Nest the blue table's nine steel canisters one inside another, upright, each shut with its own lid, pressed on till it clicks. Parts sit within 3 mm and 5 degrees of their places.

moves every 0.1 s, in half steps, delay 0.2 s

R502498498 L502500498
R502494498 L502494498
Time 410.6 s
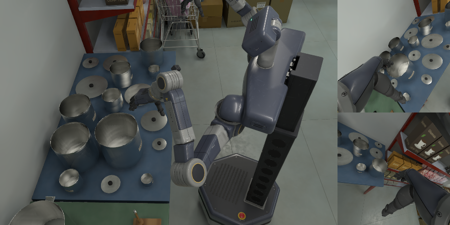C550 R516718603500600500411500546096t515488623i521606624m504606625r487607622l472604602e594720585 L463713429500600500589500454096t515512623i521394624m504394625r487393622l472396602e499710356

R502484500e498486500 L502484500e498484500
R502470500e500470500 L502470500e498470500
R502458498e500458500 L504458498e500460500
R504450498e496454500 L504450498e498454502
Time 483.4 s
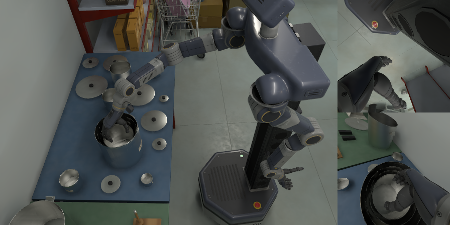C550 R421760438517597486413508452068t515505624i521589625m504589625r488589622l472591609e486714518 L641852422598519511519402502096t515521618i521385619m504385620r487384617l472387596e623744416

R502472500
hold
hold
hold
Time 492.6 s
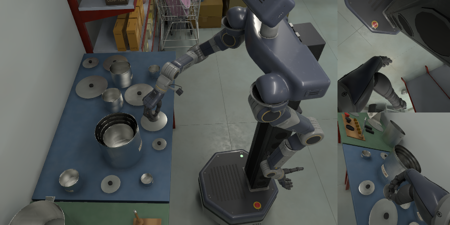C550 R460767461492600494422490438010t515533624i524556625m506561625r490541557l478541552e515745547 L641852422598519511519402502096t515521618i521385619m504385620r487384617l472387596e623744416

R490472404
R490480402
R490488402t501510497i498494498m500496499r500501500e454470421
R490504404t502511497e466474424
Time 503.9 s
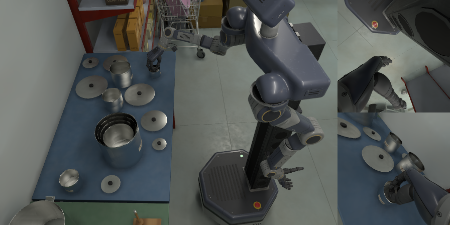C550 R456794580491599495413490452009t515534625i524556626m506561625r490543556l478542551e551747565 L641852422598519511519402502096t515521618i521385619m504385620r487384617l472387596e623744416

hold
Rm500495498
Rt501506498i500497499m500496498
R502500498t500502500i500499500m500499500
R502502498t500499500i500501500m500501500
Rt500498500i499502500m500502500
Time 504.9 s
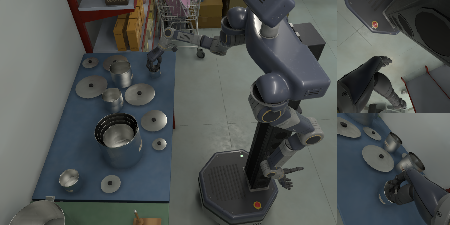C550 R456795580491599495413490452015t515532624i524560626m506565625r490543556l478542551e551747565 L641852422598519511519402502096t515521618i521385619m504385620r487384617l472387596e623744416

R502482500m500498500r500499504l501498506
R500472498t501501500m500498500r500499503l500499504
R500468498m500499500r500500502
R502478498l500500502
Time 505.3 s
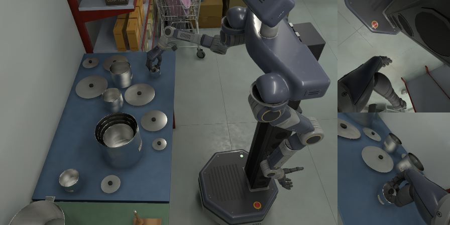C550 R456791580491599495413490452022t515527624i524565625m506565625r490541561l479540556e551746567 L641852422598519511519402502096t515521618i521385619m504385620r487384617l472387596e623744416

Rt500501500r500500502
Rr500500502
Rr500500502l501500502
R500496496t500495500i500505500m500505500r500500502
R502490484t500488500i500512500m500512500
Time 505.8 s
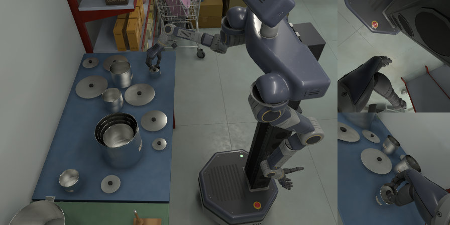C550 R456789580491599495413490452020t515529624i524565625m506564625r490541564l478539558e552745567 L641852422598519511519402502096t515521618i521385619m504385620r487384617l472387596e623744416

R504484469500498500500r500499501
R505482445502496500500t500492500
R507482423502494500500e514514486
R509492408500492498500e516518482
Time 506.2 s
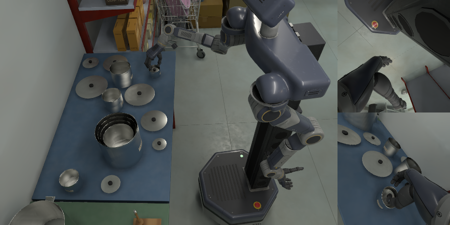C550 R457785571491600495414490450043t515518624i524576625m506576625r490540566l479539559e553747566 L641852422598519511519402502096t515521618i521385619m504385620r487384617l472387596e623744416

R508502402500492498500e511524474
R508504398502492500500e508526469
R508504398502492500500e506522469
R508504398500492498500e503520471
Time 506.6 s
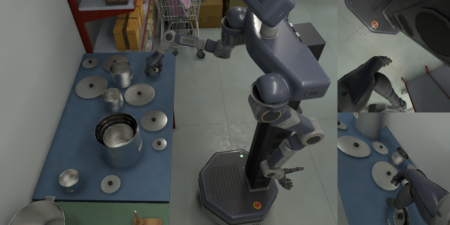C550 R458786549492600496417491445044t515517624i524576625m506576625r490540566l479539559e556752560 L641852422598519511519402502096t515521618i521385619m504385620r487384617l472387596e623744416

R508506398500492498500e499520472
R510506398500492498500e497518472
R510504398500492500500e493516473
R508504398502492500500
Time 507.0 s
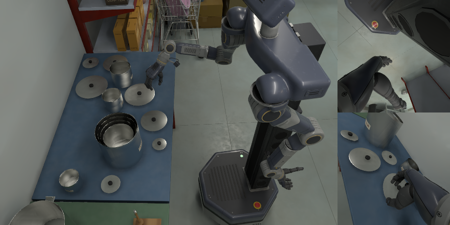C550 R459787526494600496420492440044t515517624i524576625m506576625r490540566l479539559e556756554 L641852422598519511519402502096t515521618i521385619m504385620r487384617l472387596e623744416

R508504398502492498500
R508506398500492498500
R508506400500492500500
R510504400500492500500
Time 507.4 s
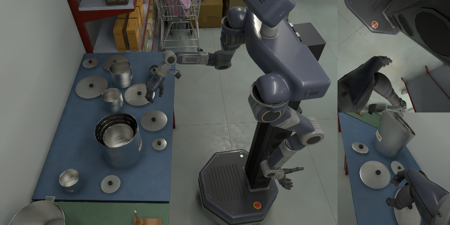C550 R461788504495600496424494435044t515517624i524576625m506576625r490540566l479539559e552759548 L641852422598519511519402502096t515521618i521385619m504385620r487384617l472387596e623744416

R510504398500492500500e466502484
R508506398502494500500e458498487
R508506400502494500500
R508504400500492500500
